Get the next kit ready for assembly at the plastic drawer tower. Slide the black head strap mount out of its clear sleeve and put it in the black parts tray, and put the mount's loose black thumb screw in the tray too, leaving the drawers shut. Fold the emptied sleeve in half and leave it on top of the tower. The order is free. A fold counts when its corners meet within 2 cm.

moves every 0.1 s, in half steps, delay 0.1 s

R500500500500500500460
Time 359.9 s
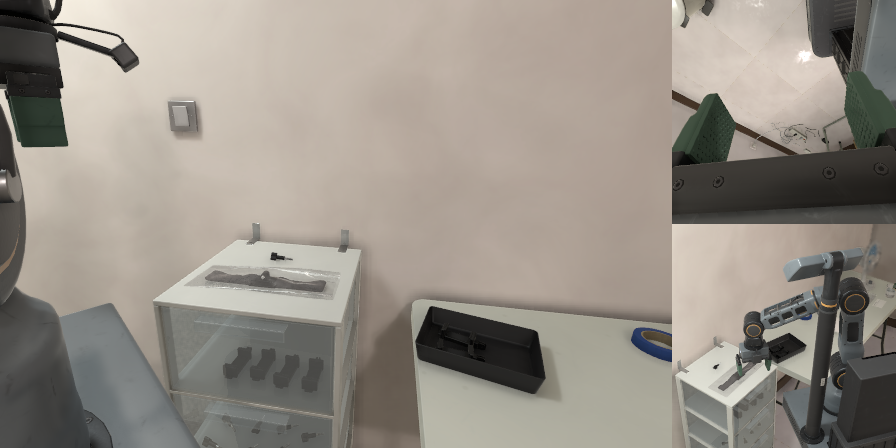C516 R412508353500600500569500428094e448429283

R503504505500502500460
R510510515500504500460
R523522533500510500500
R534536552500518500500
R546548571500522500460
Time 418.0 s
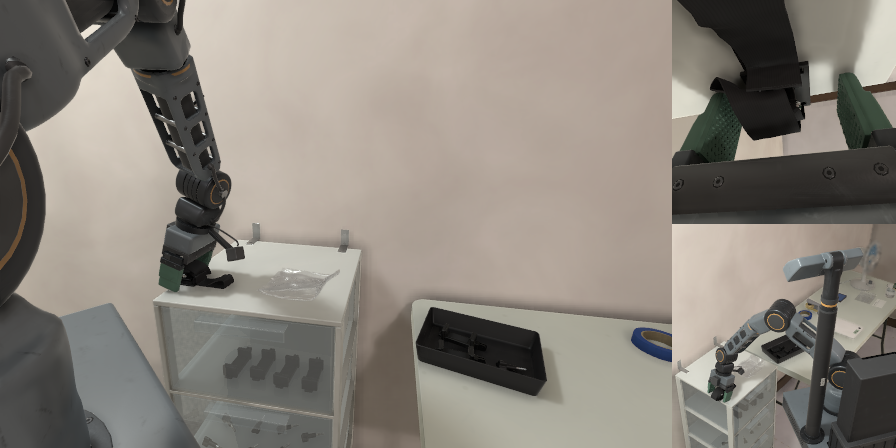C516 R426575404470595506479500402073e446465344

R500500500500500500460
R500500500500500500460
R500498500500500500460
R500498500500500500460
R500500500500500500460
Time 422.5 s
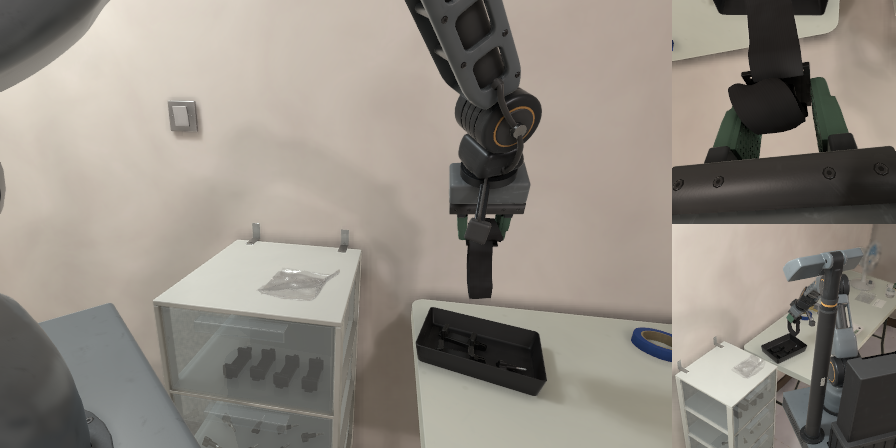C516 R563541378526585546407510534043e496453313

R580522537504526500500
R561518530504522498500
R541512520504516498500
R524508513502508499500
R512504505
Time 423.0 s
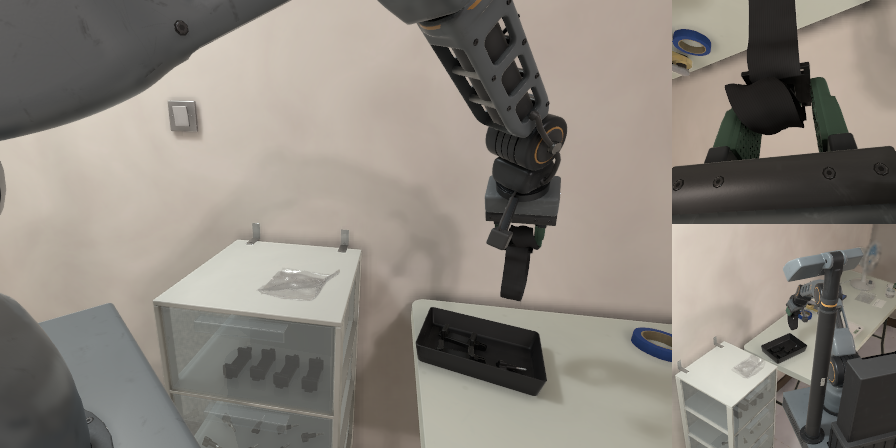C516 R580545386535584543415508553043e503465319

R505502502500502500500
hold
hold
hold
hold
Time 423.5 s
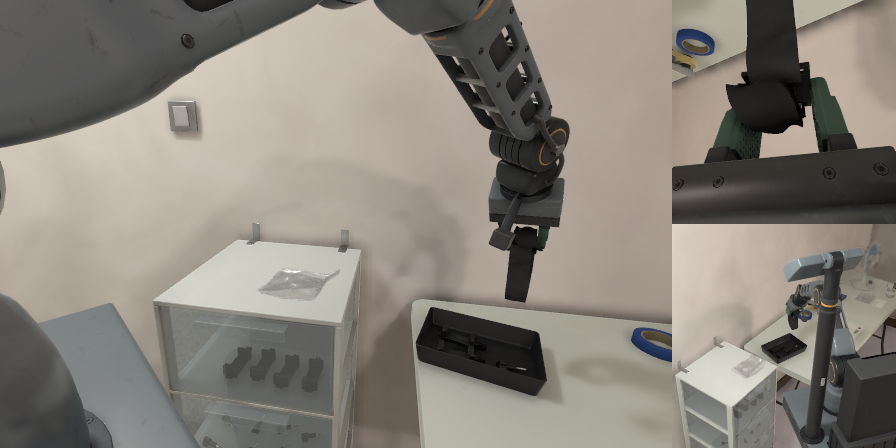C516 R581545387535583542416509554043e503466319

hold
hold
hold
hold
hold
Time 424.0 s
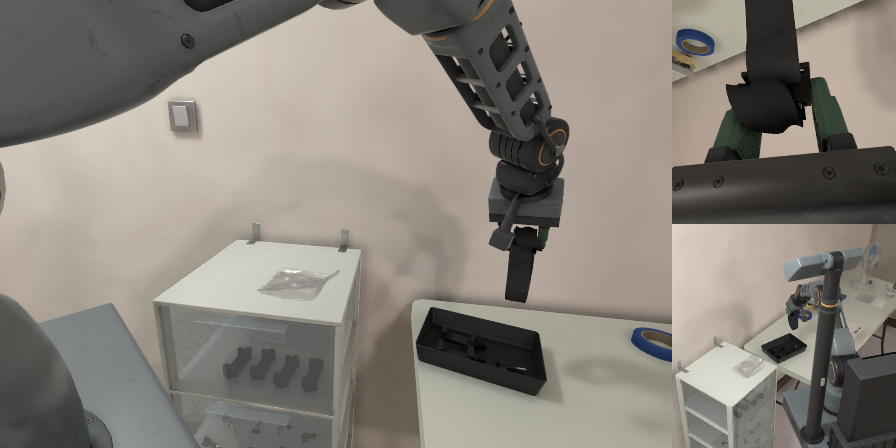C516 R581545387535583542416509554043e503466319

hold
hold
hold
hold
hold
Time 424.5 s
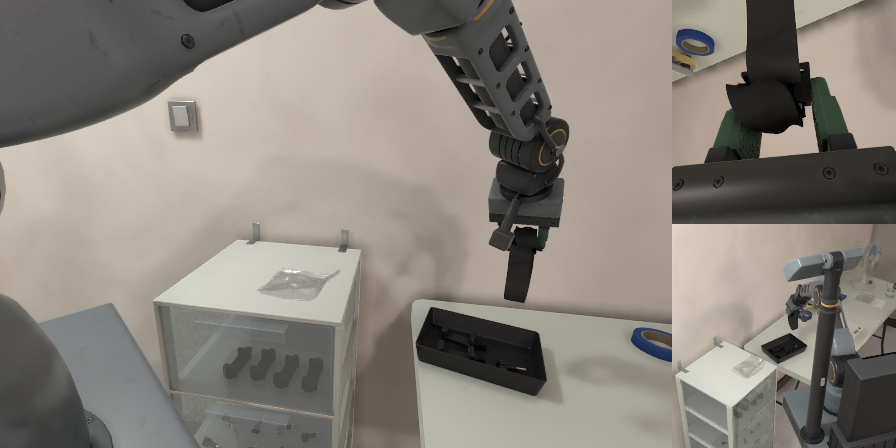C516 R581545387535583542416509554043e503466319

hold
hold
R499512498
R499526498
R501550497
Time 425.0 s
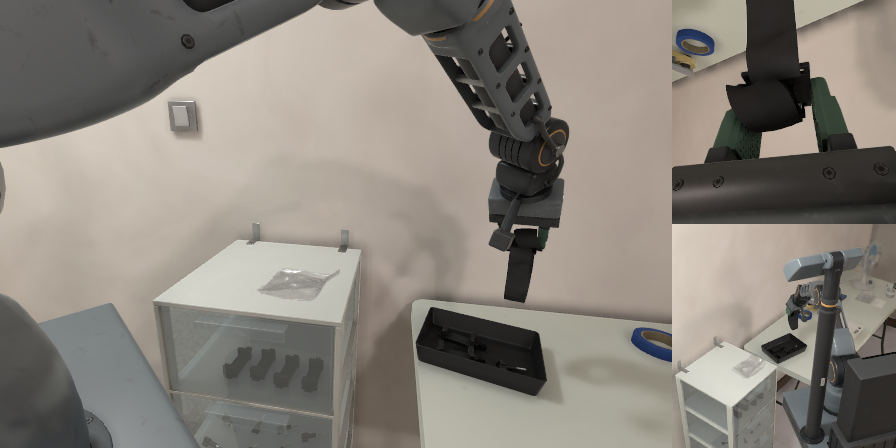C516 R581547386535584542416509554043e504467319

R505572496
R505592496
R505600496
R505604496
R507604501
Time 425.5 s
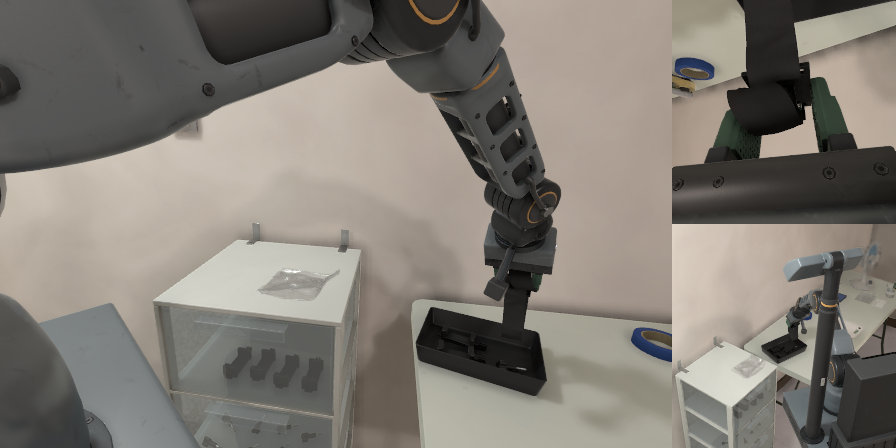C516 R582570386535584542416508553043e510482323

R511600513
R513590523
R513570523
R509552518
R506540513
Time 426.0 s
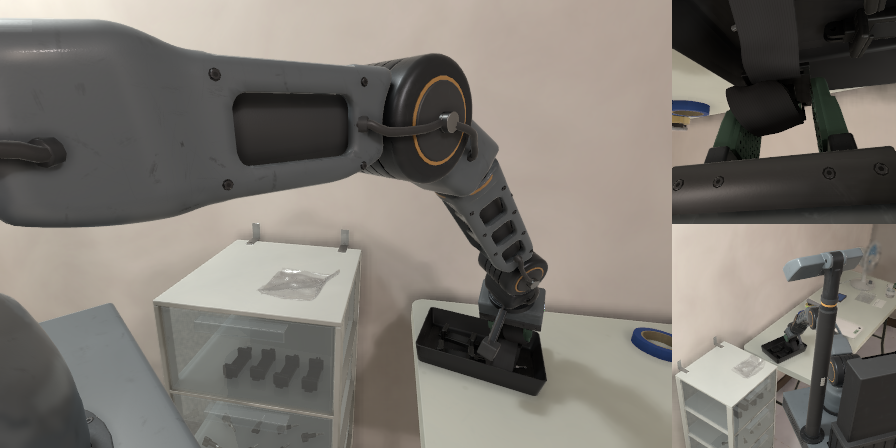C516 R585594390535584542416509554043e513505326

R501534506
R501528502
R500522500
R500512500
hold
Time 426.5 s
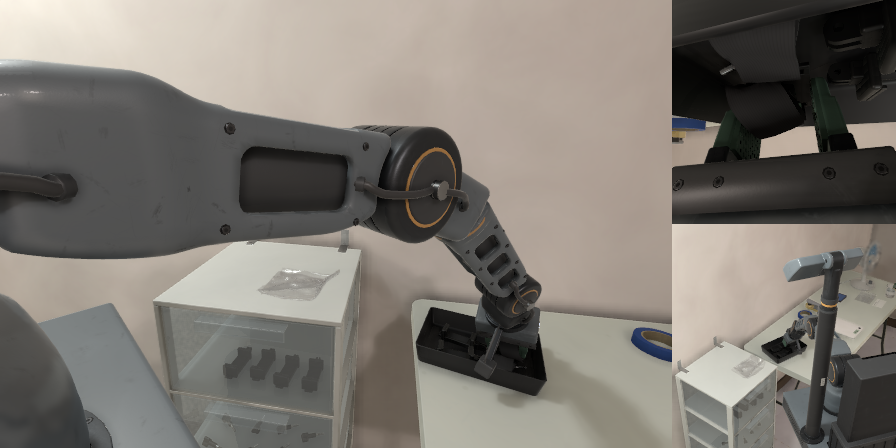C516 R585602391535584542416509554043e512513326

hold
R500500500
R500500500500500500511
hold
hold
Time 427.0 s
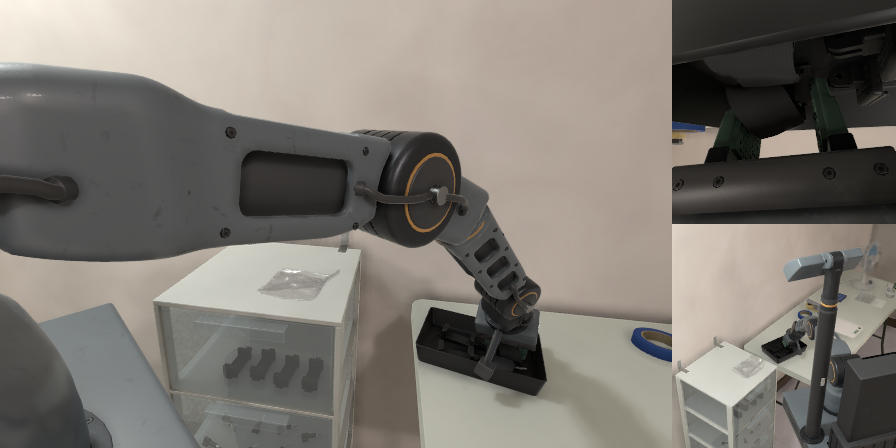C516 R585602391535584542416509554043e512513326

hold
hold
hold
R500498500
R499490498
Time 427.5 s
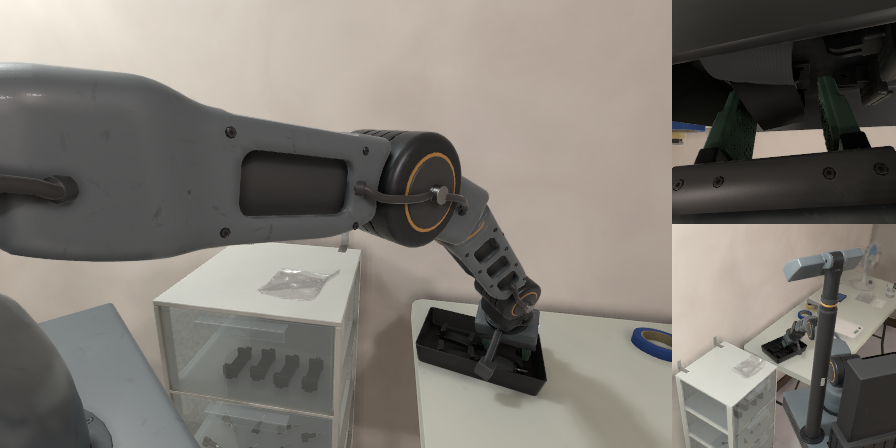C516 R585602391535584542416509554054e512513326

R498478496
R494458492
R490438489
R486420485
R479414479
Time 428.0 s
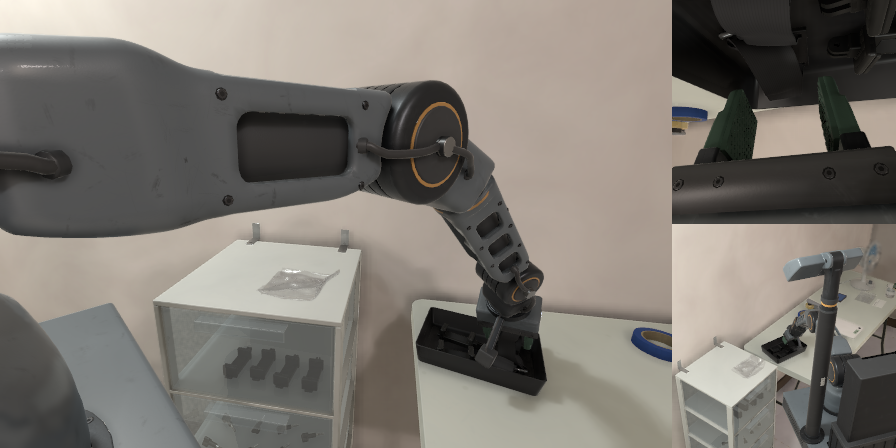C516 R584591389536583542416509554054e512496326

R470414475
R465418473
R463430474
R465442475
R475458481
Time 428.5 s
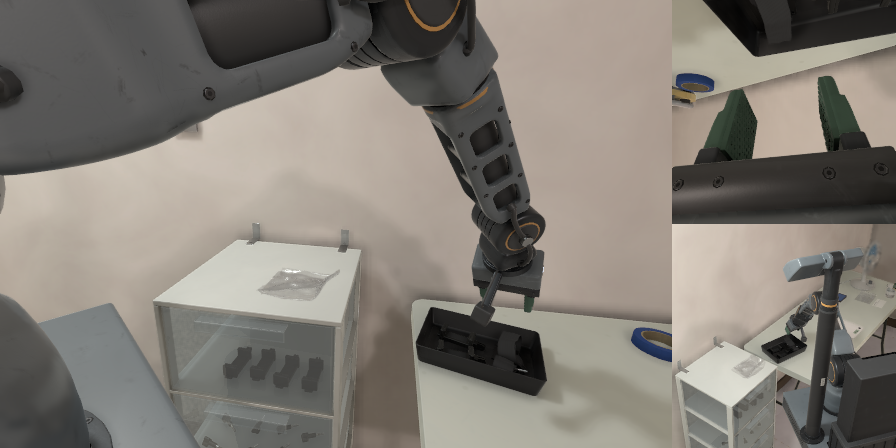C516 R575569382536583542416509554054e506471321

R486476489
R494492496
R497498499
hold
hold
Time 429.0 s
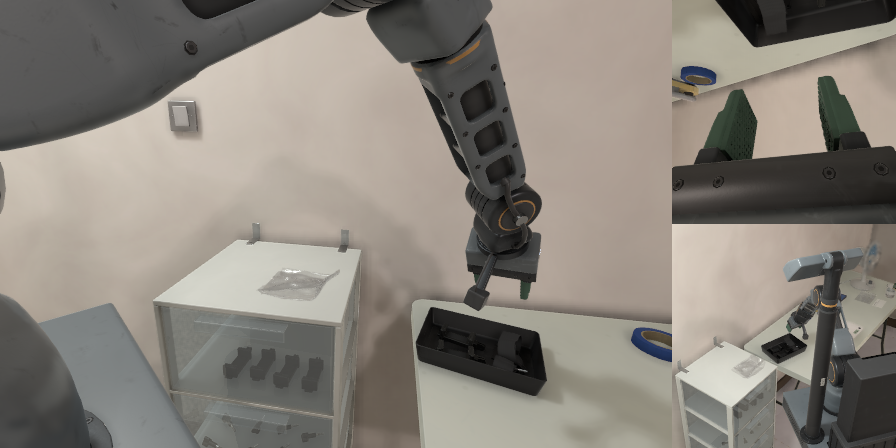C516 R572564380535583542416509554054e504467320

R490498503499494498460
R479494508495486498500
R460486515490474498500
R441480520488464497500
R424474526484452494500
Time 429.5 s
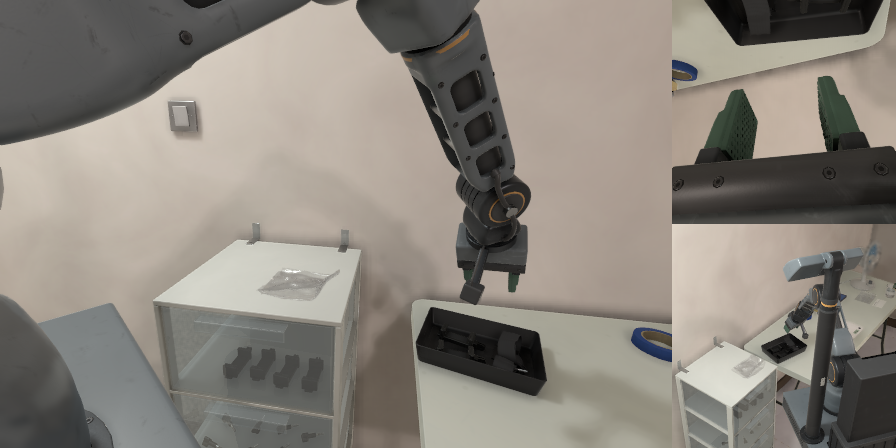C516 R563562383529586543408513537044e500464320

R410470530479444494500
R406470530479440494500
R404470531479440494500
R406474530478440495500
R404480531478440495500
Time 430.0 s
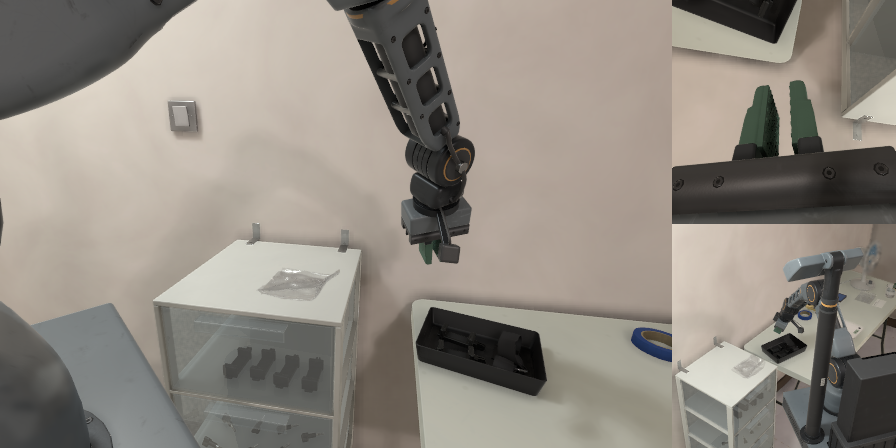C516 R538554391512592536404521479014e489455323

R402484532479440494500
R401488530480440496500
R399494529478440495500
R398498532478440495500
R398502532479442494500
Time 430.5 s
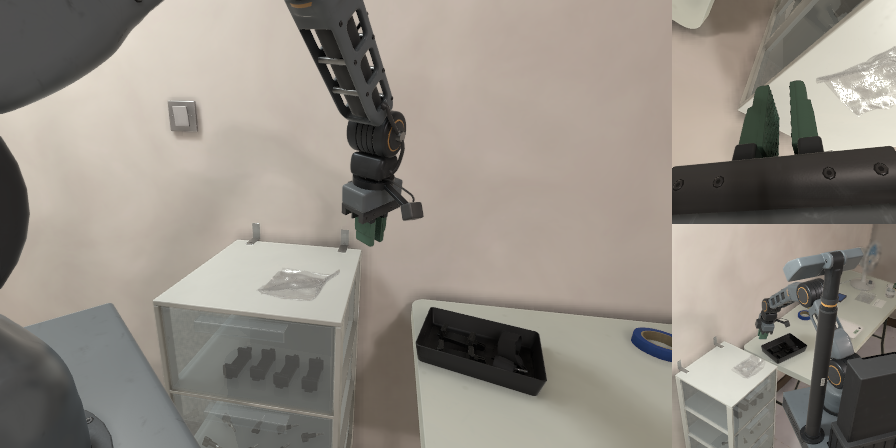C516 R510551399500598520433515427014e478454329

R399506531479442494500
R400514527480446496500
R400524527483450497500
R411532523488462497500
R426534521492474497500
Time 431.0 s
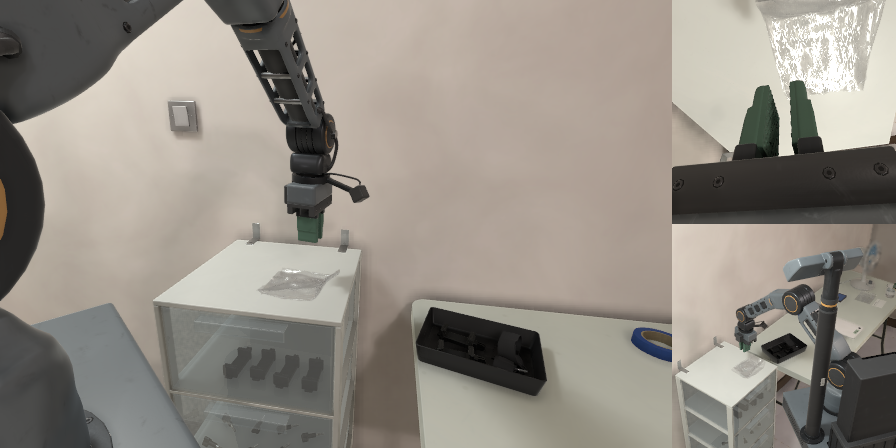C516 R484556407500600503475503403014e466459338

R451528513496486500500
R470518506498492501500
R486508503
hold
hold
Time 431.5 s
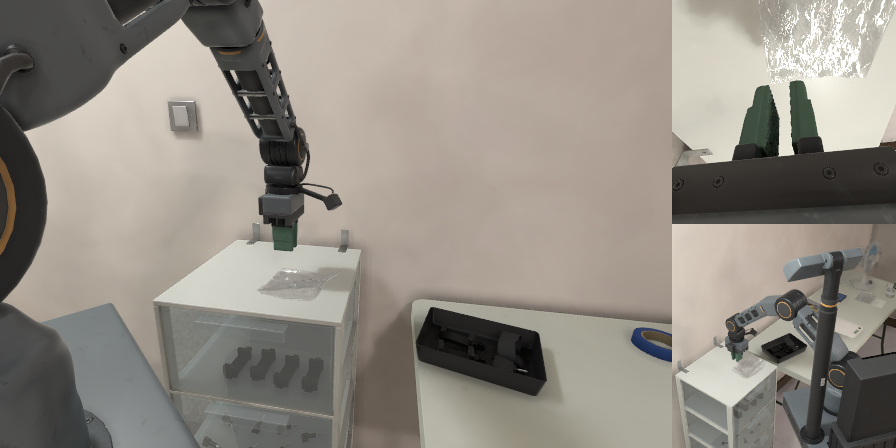C516 R476560409500600500483500401014e463462341

hold
R501510506
R501524515502500499500
R501540524504500498500
R502548526504500500500
R502548521504500500500
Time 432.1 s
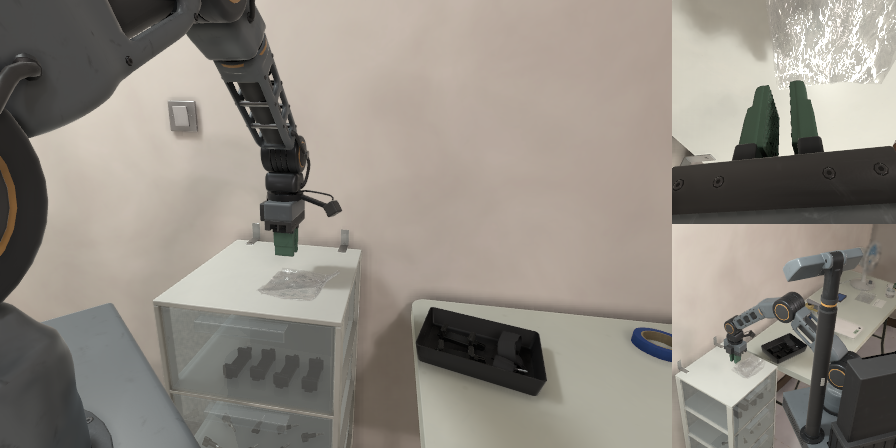C516 R476567413500600502483502401014e463469345

R501540511
R499534503
R501526502
R502516499
hold
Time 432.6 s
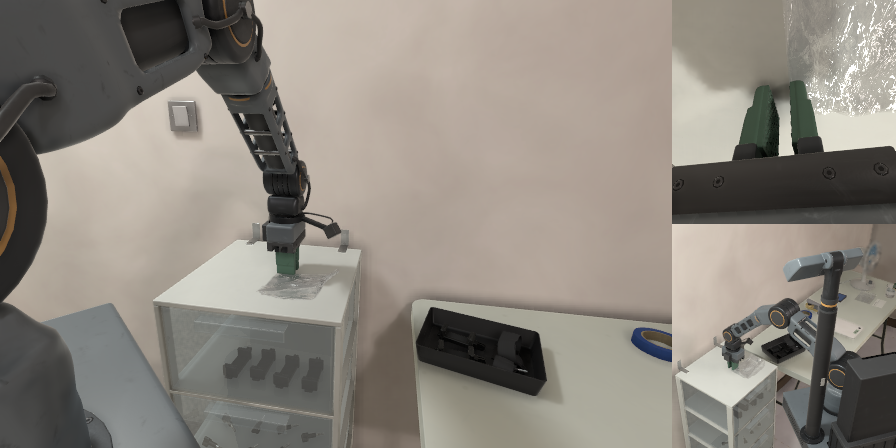C516 R476576415500600503483503402014e464474348

hold
R500502500
R500494500
R499482498
R500460496
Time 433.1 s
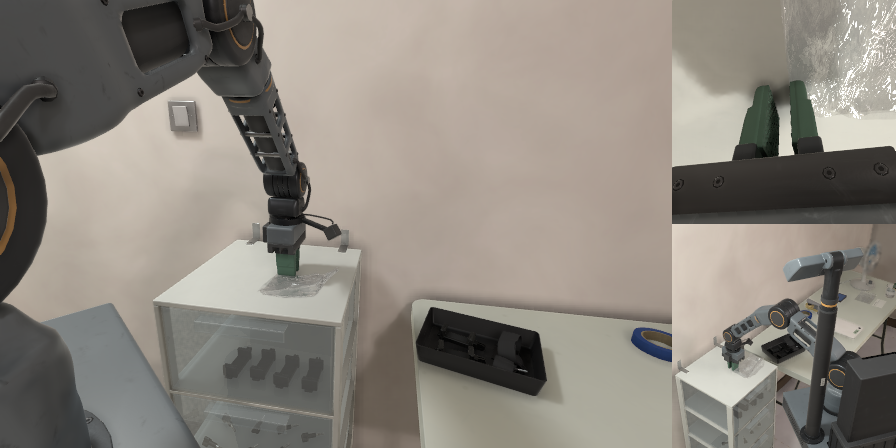C516 R476575415500600503483504402014e464473348

R499440489500500500540
R499428471497500499540
R500428455496500500540
R501436451496500502540
R499448456496500502540
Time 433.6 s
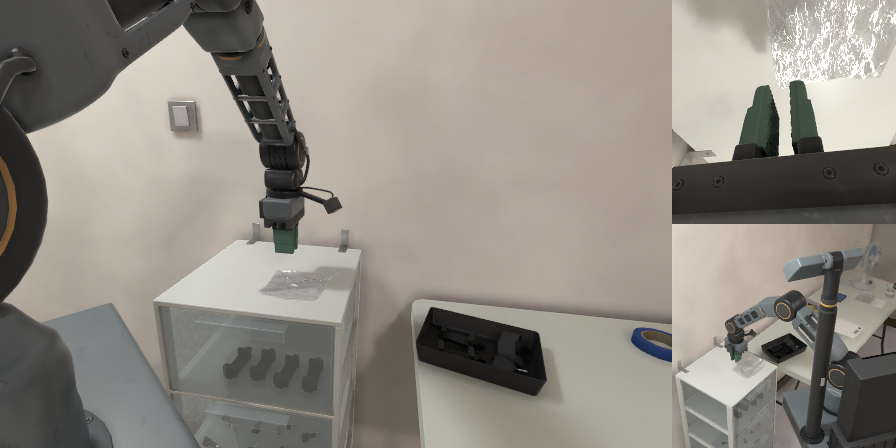C516 R476559408501600502483502401015e463458338

R499464467496500500540
R501478479497500499540
R500492491498500501532
hold
hold
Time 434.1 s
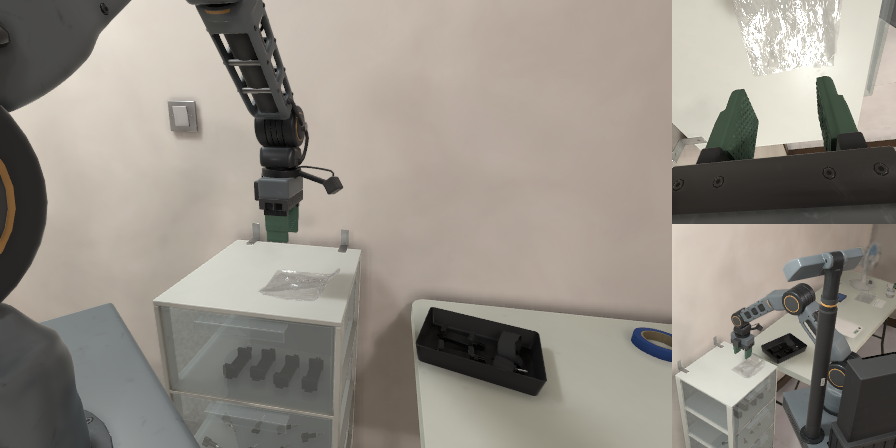C516 R476552401500600500483500401060e462453334

hold
hold
hold
hold
hold
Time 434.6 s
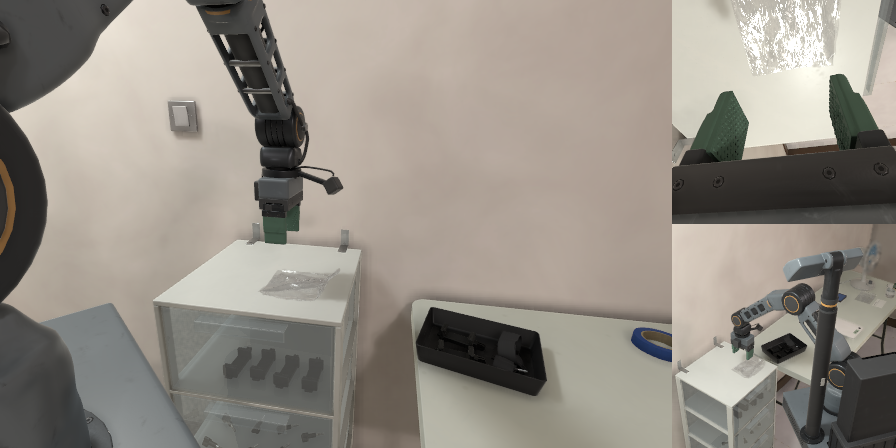C516 R476552401500600500483500401070e462453334

hold
hold
hold
hold
hold
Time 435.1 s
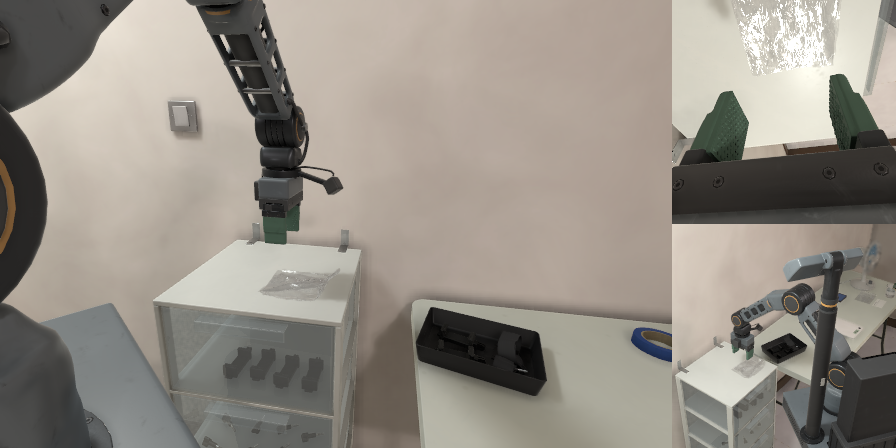C516 R476552401500600500483500401070e462453334

done
